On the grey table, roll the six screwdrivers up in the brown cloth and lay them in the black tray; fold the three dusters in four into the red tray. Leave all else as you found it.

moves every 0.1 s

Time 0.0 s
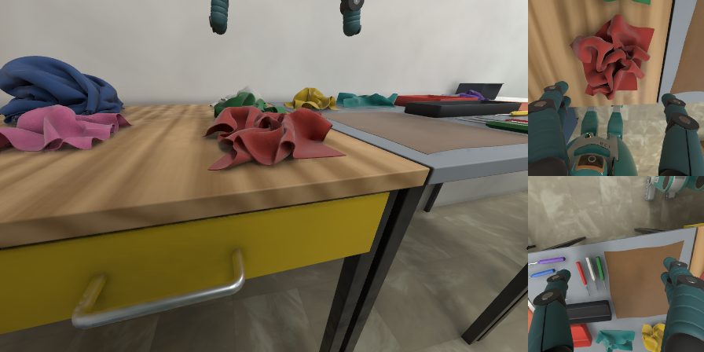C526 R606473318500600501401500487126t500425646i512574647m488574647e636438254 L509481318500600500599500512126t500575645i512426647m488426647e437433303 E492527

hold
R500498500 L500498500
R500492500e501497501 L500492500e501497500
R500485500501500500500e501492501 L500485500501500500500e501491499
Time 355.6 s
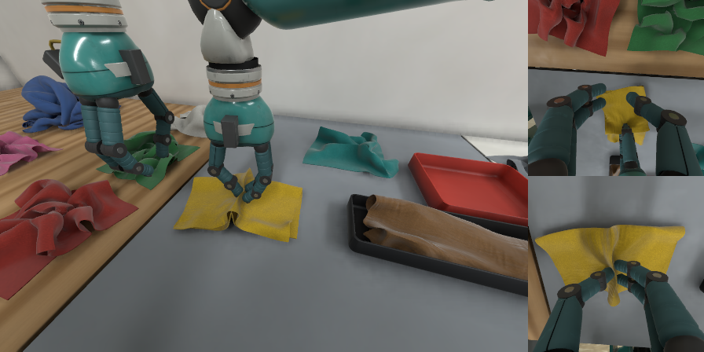C538 R490552307500600500599500488000t500489645i512505647m488506647e561483287 L457538308500600500528500596028t500523645i512478646m488478646e393462273 E500538

R500482500
R500482501
R500483501
R501483500
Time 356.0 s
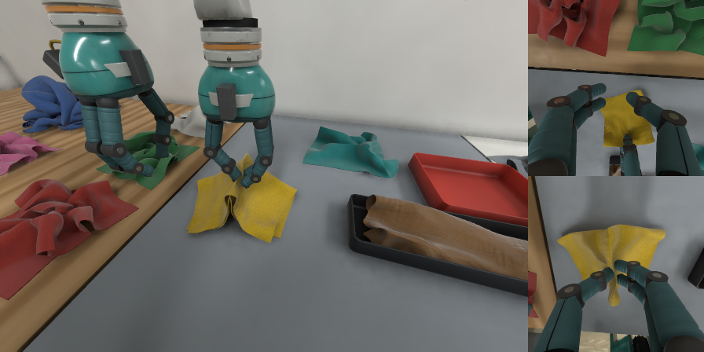C538 R490544307500600500599500488000t500489645i512505647m488506647e562479288 L457538308500600500528500596028t500523645i512478646m488478646e393462273 E500538

R501482500
R500482500
R501483501
R501483501
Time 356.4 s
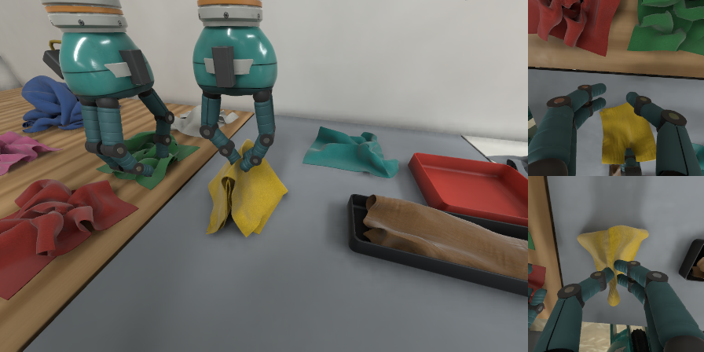C538 R490536307500600500599500488000t500489645i512505647m488506647e563474288 L457538308500600500528500596028t500523645i512478646m488478646e393462274 E500538

R502483501
R503484501
R504483501500501499500
R505483502500502499500
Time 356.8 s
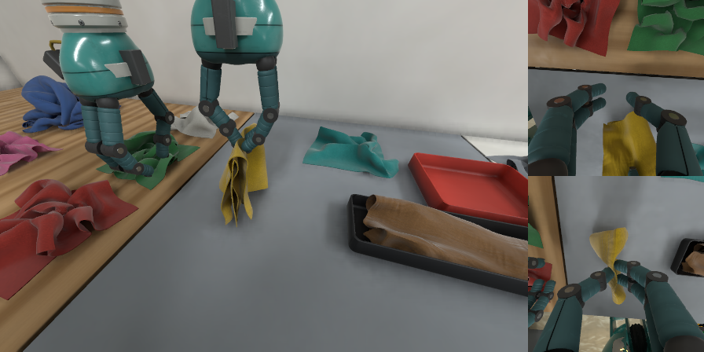C538 R491529308500600500599500488000t500489645i512505647m488506647e564470289 L457538308500600500528500596028t500523645i512478646m488478646e393462273 E500538

R506484502500502500500
R507485502500502500500
R506487502500502500500
R505490502
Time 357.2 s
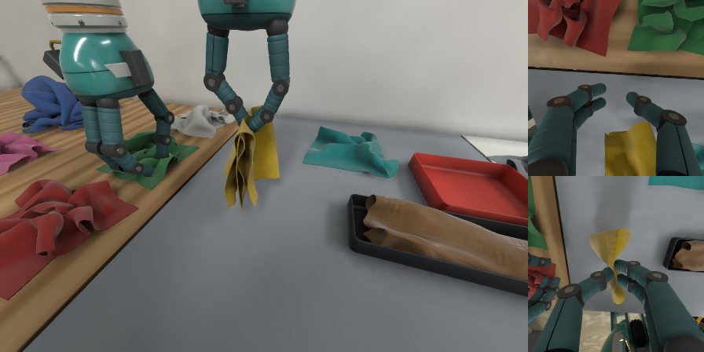C538 R494522309500600500599500485000t500489645i512505647m488506647e566466289 L457538308500600500528500596028t500523645i512478646m488478646e393462273 E500538

R503493501499501500500
R502495501
R501497501
hold
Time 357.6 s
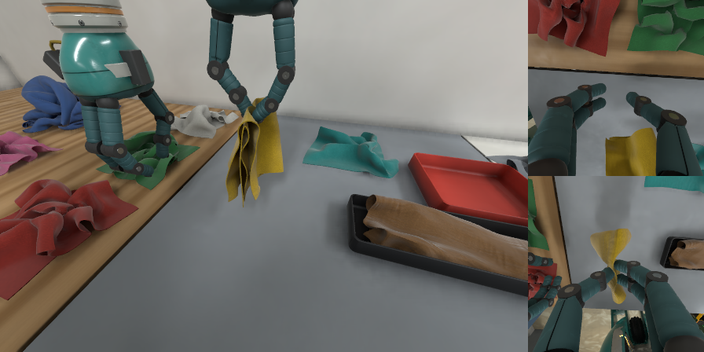C538 R495520309500600499599500484000t500489645i512505647m488506647e567465289 L457538308500600500528500596028t500523645i512478646m488478646e393462273 E500538

hold
hold
hold
hold
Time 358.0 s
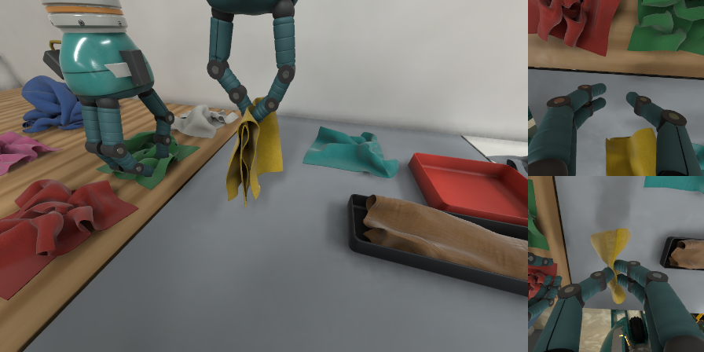C538 R495520309500600499599500484000t500489645i512505647m488506647e567465289 L457538308500600500528500596028t500523645i512478646m488478646e393462273 E500538

hold
hold
hold
hold
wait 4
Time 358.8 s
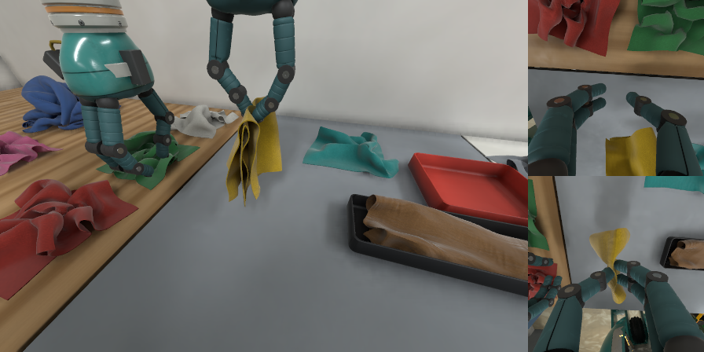C538 R495520309500600499599500484000t500489645i512505647m488506647e567465289 L457538308500600500528500596028t500523645i512478646m488478646e393462273 E500538

R502498503501499500500 L501498504500499500500e503496502
R504496506501498500500 L503496509500497500500
R506492510500496500500 L505494514500495500500
R507491513499495500500 L505492518500494500500
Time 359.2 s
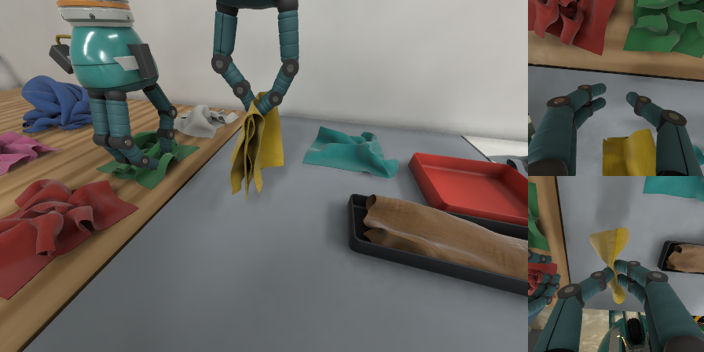C538 R497518312500600500599500487000t500489645i512505647m488506647e568464289 L458537312500600500524500597028t500523645i512478646m488478646e395461275 E500538

R507490514500495500500 L505492520500493500500
R507490513500495500500 L506492519500493500500
R506492510500496500500 L505493516500495500500
R505494508500496500500 L504494513500496500500
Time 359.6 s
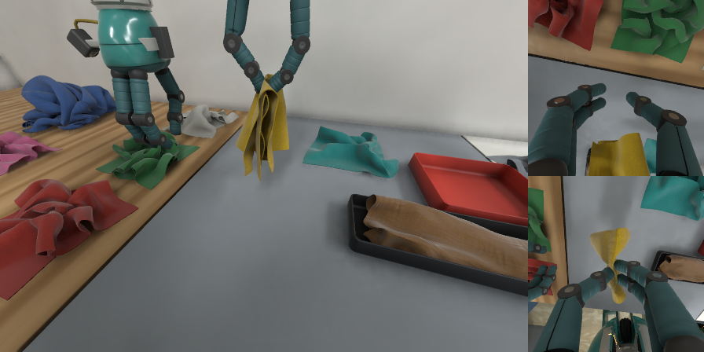C538 R500514317500600500600500494000t500489645i512505647m488506647e568462288 L460533320500600500515500599028t500523645i512478646m488478646e400460278 E500538

R504495507 L503496509500497500500
R503496505500498500500 L502497507501497500500
hold
hold
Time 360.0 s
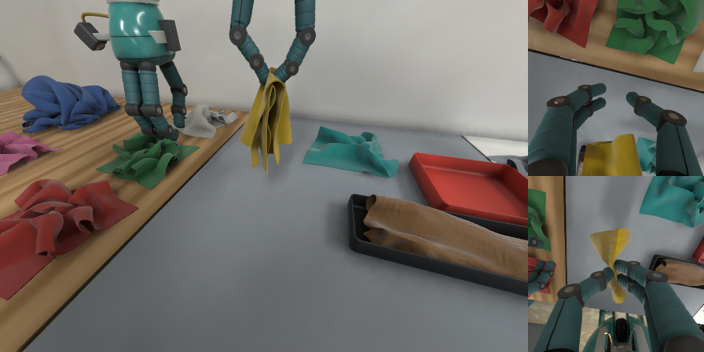C538 R501512319500600500600500497000t500489645i512505647m488506647e569461288 L461532323500600500511500599028t500523645i512478646m488478646e401460279 E500538

hold
L500500500
B500499493
B502497478
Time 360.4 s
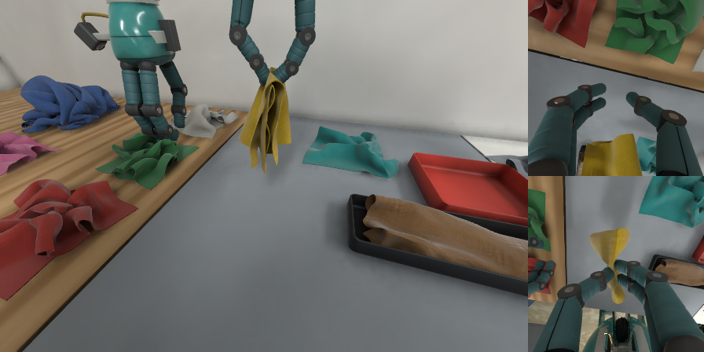C538 R501512319500600500600500497000t500489645i512505647m488506647e569461288 L462532323500600500512500599028t500523645i512478646m488478646e402460279 E500538

B503495461
B504493448
B505491438
B506491434
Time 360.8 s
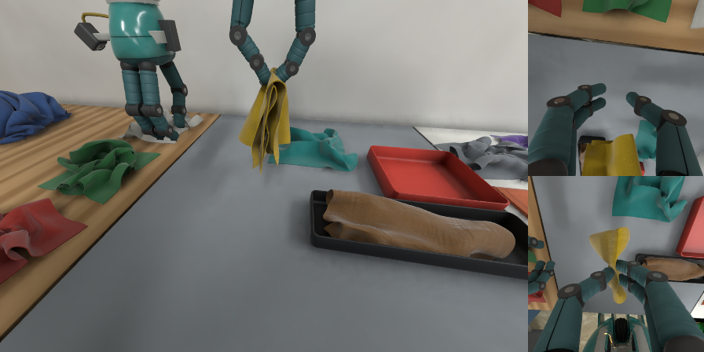C538 R502511321500600500600500496000t500489645i512505647m488506647e572460288 L462531325500600500512500599028t500523645i512478646m488478646e405459285 E500538

B505491435
B504492442
B503494454
B503496469
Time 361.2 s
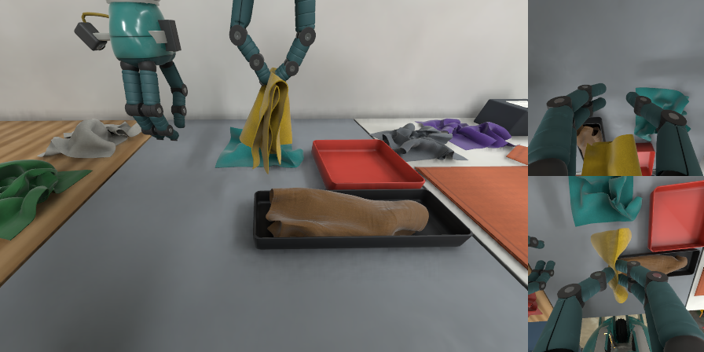C538 R504511321500600500600500496000t500489645i512505647m488506647e571460289 L464530325500600500513500599028t500523645i512478646m488478646e404459282 E500538

B501498487
hold
hold
hold
